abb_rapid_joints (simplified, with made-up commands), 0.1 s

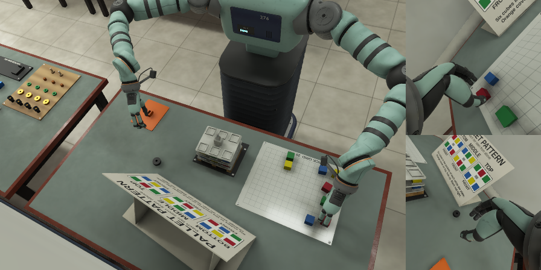R joints 66 76 -54 105 94 -60 46, 560 -248 150, -5 14 -99, 94 33 0, 38, tips 12 13 105, 18 64 105, 3 64 105. L joints 62 77 -64 81 89 -45 32, 608 420 62, 0 -1 -100, -100 7 0, 38, tips 13 -14 104, 18 -64 105, 3 -64 105. Torso joints 205. Base. Camera 1018 314 1008, -46 -32 -83, -44 89 -11
T_ROB_R: MoveAbsJ [65.9,76.4,-54.1,104.7,94.4,-60.3,46.0], v10, fine, tool0;
T_ROB_R: g_MoveTo 38.4;
T_ROB_R: Set_thumb [12.5,13.4,104.7];
T_ROB_R: Set_index [17.6,64.4,105.4];
T_ROB_R: Set_middle [3.0,64.5,105.2];
T_ROB_L: MoveAbsJ [61.9,77.0,-63.9,80.7,89.0,-45.0,32.4], v10, fine, tool0;
T_ROB_L: g_MoveTo 38.1;
T_ROB_L: Set_thumb [12.9,-13.6,104.0];
T_ROB_L: Set_index [17.8,-64.3,105.1];
T_ROB_L: Set_middle [3.1,-64.3,105.1];
Set_torso [205.0];
Set_base [0.0,0.0,0.0];

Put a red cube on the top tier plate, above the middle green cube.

T_ROB_R: g_MoveTo 38.6;
T_ROB_R: Set_thumb [12.6,13.5,104.7];
T_ROB_R: Set_index [17.6,64.5,105.4];
T_ROB_L: MoveAbsJ [60.6,75.5,-63.5,76.5,90.7,-43.0,27.2], v200, fine, tool0;
T_ROB_L: g_MoveTo 37.9;
T_ROB_L: Set_thumb [13.6,-14.1,104.0];
T_ROB_L: Set_index [17.6,-64.0,105.1];
T_ROB_L: Set_middle [3.1,-64.4,105.0];
Set_base [0.0,-0.2,0.0];
